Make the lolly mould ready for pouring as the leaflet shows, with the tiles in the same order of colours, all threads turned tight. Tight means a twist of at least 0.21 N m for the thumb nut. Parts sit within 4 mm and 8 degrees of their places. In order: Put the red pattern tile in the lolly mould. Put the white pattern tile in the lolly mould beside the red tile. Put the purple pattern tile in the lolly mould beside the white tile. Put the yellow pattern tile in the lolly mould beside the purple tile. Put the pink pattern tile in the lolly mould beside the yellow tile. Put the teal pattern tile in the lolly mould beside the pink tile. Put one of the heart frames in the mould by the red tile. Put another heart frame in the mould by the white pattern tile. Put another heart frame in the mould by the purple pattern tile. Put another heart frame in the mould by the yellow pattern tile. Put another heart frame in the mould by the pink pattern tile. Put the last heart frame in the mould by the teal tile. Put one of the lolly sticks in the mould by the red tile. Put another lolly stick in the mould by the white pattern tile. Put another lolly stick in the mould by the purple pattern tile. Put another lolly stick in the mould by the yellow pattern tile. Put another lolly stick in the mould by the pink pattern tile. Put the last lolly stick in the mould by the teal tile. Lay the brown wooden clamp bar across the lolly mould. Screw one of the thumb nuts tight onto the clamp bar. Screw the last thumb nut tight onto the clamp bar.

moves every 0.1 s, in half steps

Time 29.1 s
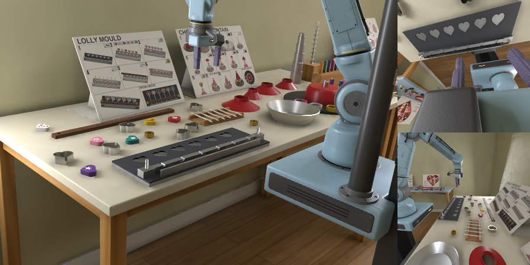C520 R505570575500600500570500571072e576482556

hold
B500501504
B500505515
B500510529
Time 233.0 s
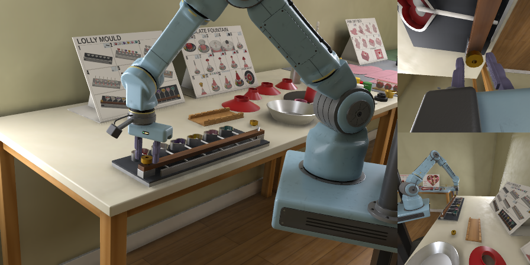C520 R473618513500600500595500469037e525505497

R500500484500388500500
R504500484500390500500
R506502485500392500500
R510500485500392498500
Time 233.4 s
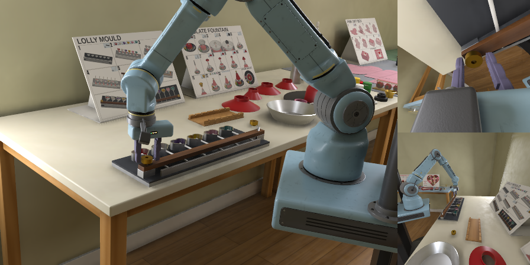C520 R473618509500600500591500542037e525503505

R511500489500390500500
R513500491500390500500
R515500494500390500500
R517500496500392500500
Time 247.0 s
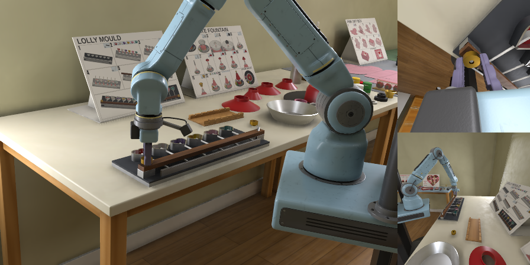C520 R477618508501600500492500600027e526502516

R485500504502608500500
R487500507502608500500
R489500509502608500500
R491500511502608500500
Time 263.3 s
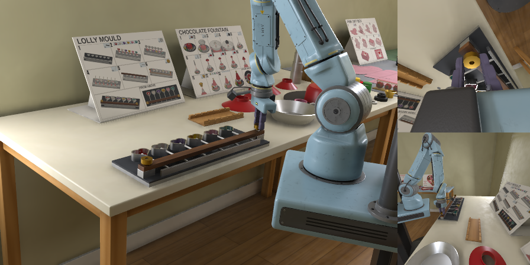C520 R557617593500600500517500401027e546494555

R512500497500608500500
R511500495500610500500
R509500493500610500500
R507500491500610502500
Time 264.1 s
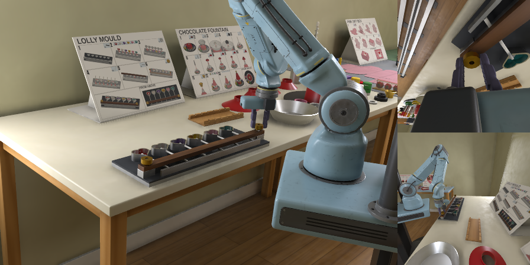C520 R560617590501600500400501492027e526506545

R497500494500566500500
R496500498500536500500
R496500500500512500510
hold
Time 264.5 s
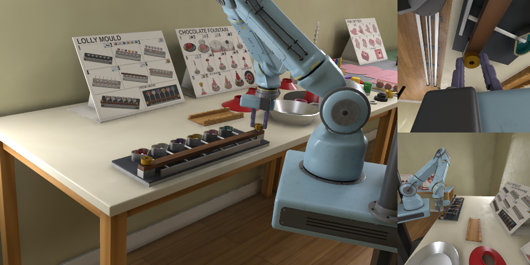C520 R560617589501600500403501524027e522510543

hold
hold
hold
hold
R500500502500492502500
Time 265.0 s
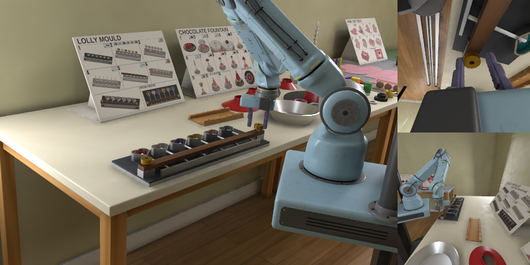C520 R560617589501600500403501525037e522510543

R504500502500482502500
R503500506500452500500
R503500510500422500500
R503500512500404500500
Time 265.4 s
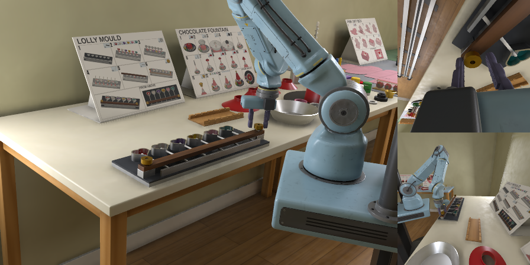C520 R561617590500600500402500481037e527506546

R498500514500396500500
R492500513500390500500
R490500513500388500500
R489500511500390500500
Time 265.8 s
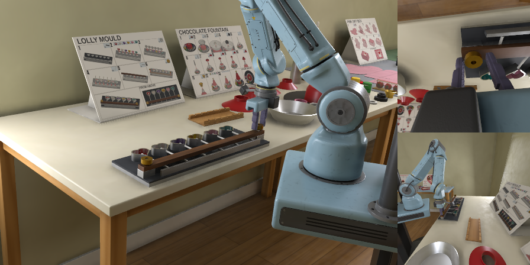C520 R559617593500600500448500415037e536500551

R485500508500388500500
R483500504500390500500
R484500500500390500500
R484500498500392500500
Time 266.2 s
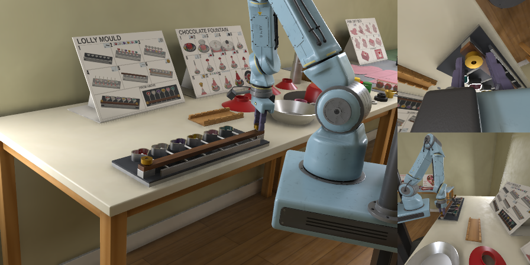C520 R556618594500600501530501405037e545495555

R485498494500390500500
R487500490500390500500
R489500489500390500500
R493500487500390500500
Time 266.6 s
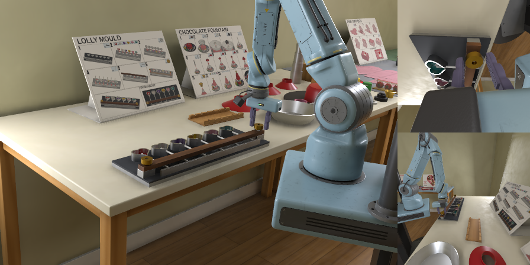C520 R553617592500600500591501459037e553492558

R496500483500390500500
R498500484500392500500
R500500484500390500500
R506500485500392500500
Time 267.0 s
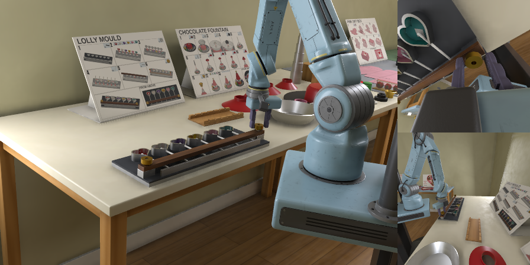C520 R553617588500600500591501541037e560490560

R508500485500392500500
R510500487500392500500
R513500489500390500500
R515500494500390500500
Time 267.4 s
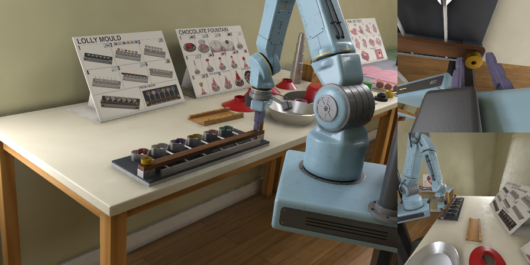C520 R555617586500600499530501595037e567489563

R515498496500390500500
R516500500500392500500
R518500502500390500500
R515500506500392500500
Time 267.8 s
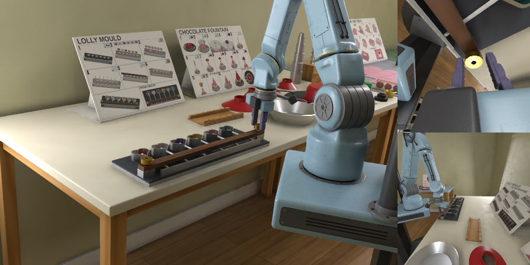C520 R558617586501600500458501591037e574488566

R513500510500392500500
R511500511500392500500
R509500513500392500500
R506500515498390500500
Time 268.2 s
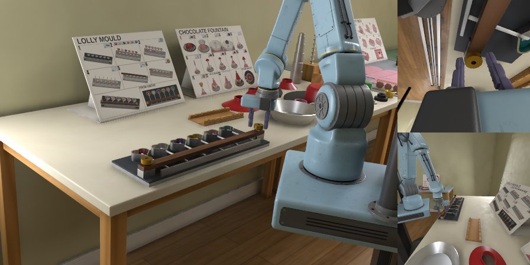C520 R561617589501600500402501519037e581489570

R502500516498392500500
R500500516500404502500
R499500512500422502500
R495500505500450500500
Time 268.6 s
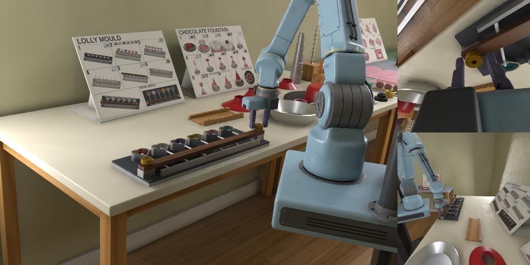C520 R561617592500600500411500454037e589491575

R492502499500476500500
hold
hold
R498500500500500500485
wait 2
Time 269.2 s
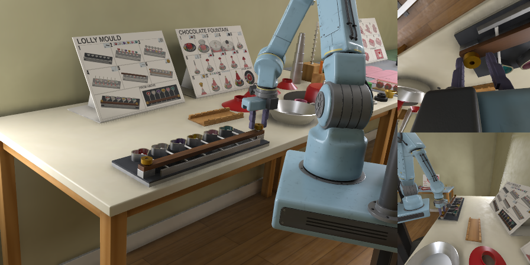C520 R560617591500600501415500448037e589492575

hold
hold
hold
hold
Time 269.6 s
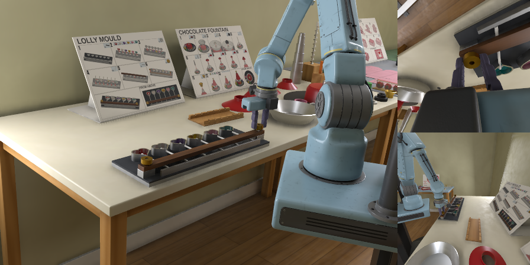C520 R560617591500600501415500448027e589492575

hold
R500500498500506500493
R500500496500526500500
R501500494500552500504
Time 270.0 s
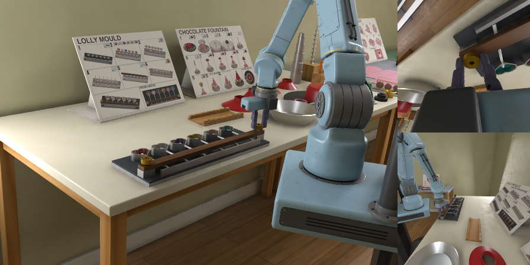C520 R560617591500600501410500455027e588491575

R501500490500578500500
R499500488500598500500
R497500488500608500500
R495500487500610500500
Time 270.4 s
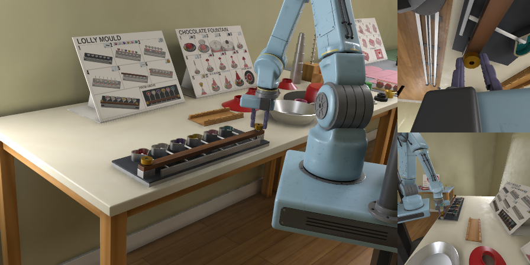C520 R560617588500600500405500533027e582490571

R491500489500608500500
R491500491500608500500
R489500495500608500500
R488500497500608500500
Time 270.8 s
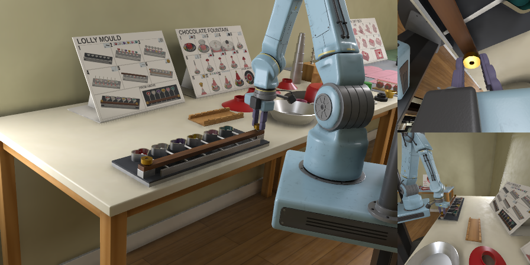C520 R558617587500600500460500592027e575489567

R488500499500608500500
R488500501500608500500
R487500505500606500500
R489500507500608500500
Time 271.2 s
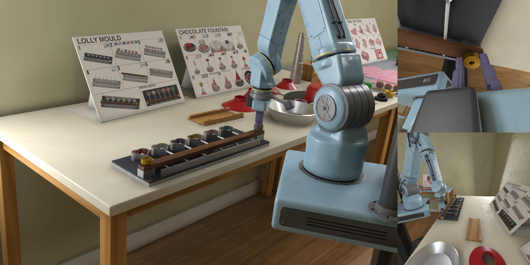C520 R555618587500600500540500591027e569489564

R491500509500610500500
R493500509500608500500
R495500511500608500500
R497500512500606500500
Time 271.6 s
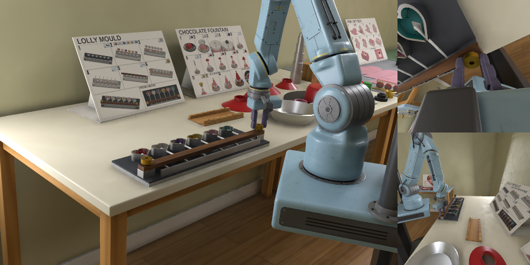C520 R554618589500600500591500542027e563490562

R501500512500608500500e463508486
R503500512500606500500
R505500513500608500500
R507500511500608500500
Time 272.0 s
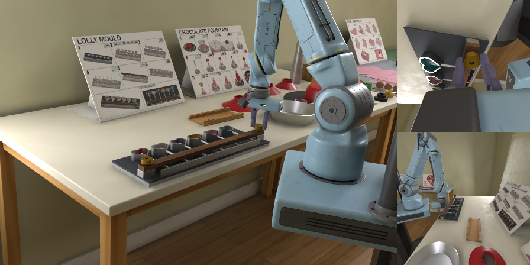C520 R554618591500600500592500460027e555491559

R509500509500606500500
R509500507500606500500
R512500503500608500500
R512500501500606500500
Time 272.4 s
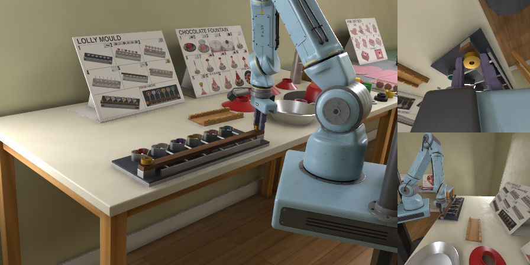C520 R556618593500600501533501406027e547494555

R512500499500606500500
R510500497500606500500
R511500495500606500500
R509500493500606500500
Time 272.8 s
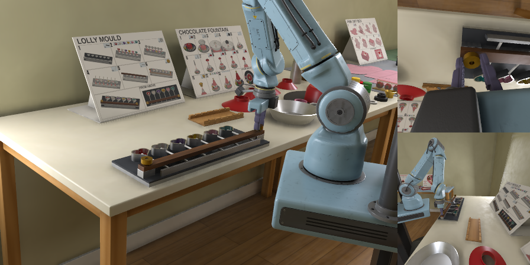C520 R559618592500600500445501416027e538498552

R507500491500608500500
R505500489500608500500
R501500488500606502500
R499500488500604502500
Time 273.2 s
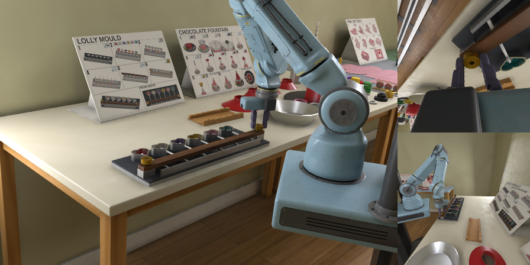C520 R560618590500600500401500483027e528505547

R497500490500586500500
R497500494500566500500
R496500498500534500500
R498500500500512500510
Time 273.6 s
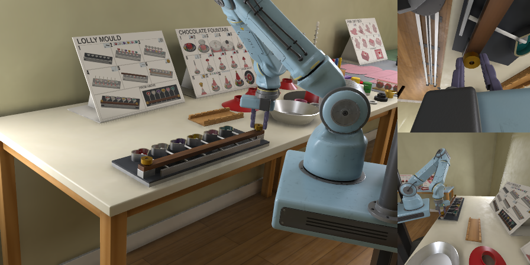C520 R560618589501600500403501524027e522510543

hold
hold
hold
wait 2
R500500500500492500500
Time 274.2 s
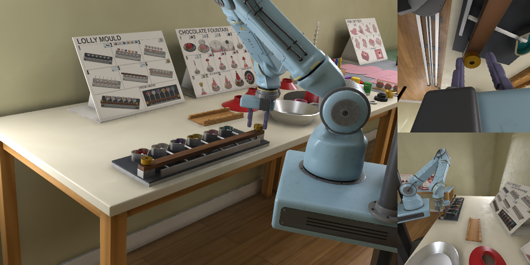C520 R560618589501600500403501525037e522510543

R502500502500480500500
R505500507500452500500
R505500511500424500500
R501500512500404500500e549464528
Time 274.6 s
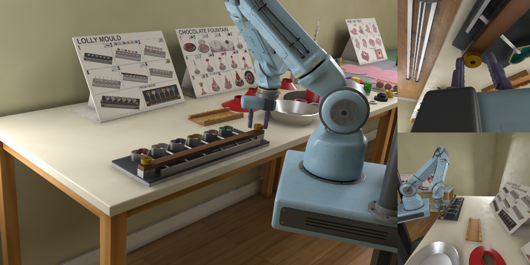C520 R561618590501600500400501499037e526507546

R496500514500394500500e551464526
R494500515500390500500e548470524
R490500513500388500500e546474521
R487500511500390500500e544476519
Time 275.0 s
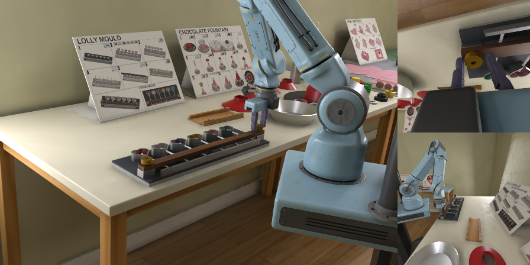C520 R560618593500600501440501420037e537500551

R487500507500392500500
R485500504498390500500
R484498500500390500500
R484500496500392500500
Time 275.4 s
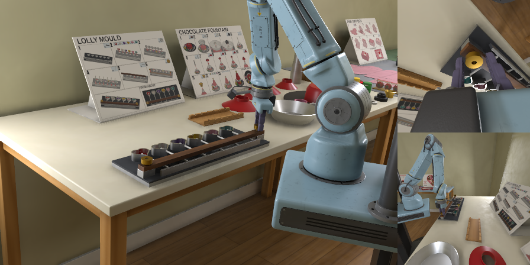C520 R557618594500600500509500400037e545495555

R487500494500390500500
R487500492500392500500
R487498488500390500500
R492500485500390500500
